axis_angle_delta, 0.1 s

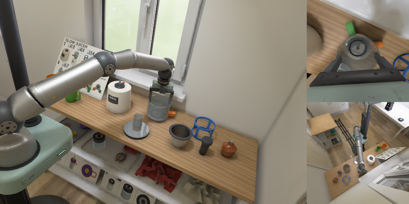R 339 648 113, 0 0 -100, 90 44 0, 102. Camera 656 -303 749, -29 79 -54, 89 43 14

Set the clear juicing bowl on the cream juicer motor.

position: -0.2 -1.0 3.5; rotation: 0.00 0.00 1.00 8.5; gripper: 11.0
